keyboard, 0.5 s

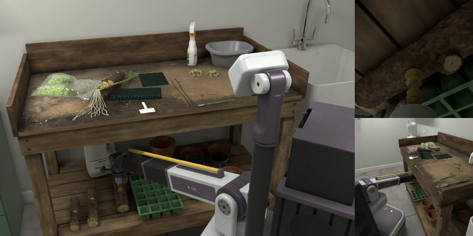R -304 1189 1486, 0 100 0, 15 0 99, 0. Camera 1242, 0 46 89, 100 1 0

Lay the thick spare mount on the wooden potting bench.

> r17
